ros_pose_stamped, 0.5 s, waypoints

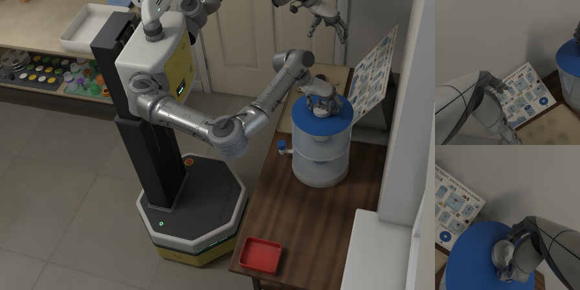R 659 -43 1082, 2 0 -100, 100 0 2, 54, tips 13 14 134, 26 84 135, 7 84 135, -11 44 69. L 612 249 1146, 0 0 -100, -100 0 0, 104, tips 9 10 133, 26 -112 135, 6 -113 135, -11 -43 71. Base. Camera 866 -1249 2382, -30 57 -76, 94 32 -13
right_pose: {position: {x: 0.6586, y: -0.0427, z: 1.0820}, orientation: {x: 0.707, y: 0.707, z: 0.007, w: 0.009}}
right_gripper: {position: 0.0540}
right_thumb: {thumb_x: 0.0126, thumb_y: 0.0141, thumb_z: 0.1340}
right_index: {index_x: 0.0257, index_y: 0.0842, index_z: 0.1353}
right_middle: {middle_x: 0.0070, middle_y: 0.0844, middle_z: 0.1352}
right_ring: {ring_x: -0.0113, ring_y: 0.0440, ring_z: 0.0690}
left_pose: {position: {x: 0.6121, y: 0.2488, z: 1.1455}, orientation: {x: 0.708, y: -0.706, z: 0.001, w: 0.002}}
left_gripper: {position: 0.1037}
left_thumb: {thumb_x: 0.0087, thumb_y: 0.0101, thumb_z: 0.1330}
left_index: {index_x: 0.0259, index_y: -0.1124, index_z: 0.1349}
left_middle: {middle_x: 0.0065, middle_y: -0.1126, middle_z: 0.1353}
left_ring: {ring_x: -0.0111, ring_y: -0.0430, ring_z: 0.0713}
base: {forward: 0.0000, left: 0.0000, turn_left: 0.000}

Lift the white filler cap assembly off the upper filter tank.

right_pose: {position: {x: 0.6599, y: -0.0465, z: 1.1020}, orientation: {x: 0.707, y: 0.707, z: 0.007, w: 0.009}}
right_gripper: {position: 0.0390}
right_thumb: {thumb_x: 0.0135, thumb_y: 0.0324, thumb_z: 0.1320}
right_index: {index_x: 0.0245, index_y: 0.0741, index_z: 0.1344}
right_middle: {middle_x: 0.0069, middle_y: 0.0742, middle_z: 0.1333}
right_ring: {ring_x: -0.0113, ring_y: 0.0450, ring_z: 0.0632}
left_pose: {position: {x: 0.6123, y: 0.2488, z: 1.1455}, orientation: {x: 0.707, y: -0.707, z: 0.000, w: 0.002}}
left_thumb: {thumb_x: 0.0088, thumb_y: 0.0100, thumb_z: 0.1330}
left_index: {index_x: 0.0249, index_y: -0.1125, index_z: 0.1348}
left_ring: {ring_x: -0.0111, ring_y: -0.0430, ring_z: 0.0712}
base: {forward: 0.0002, left: -0.0003, turn_left: 0.001}
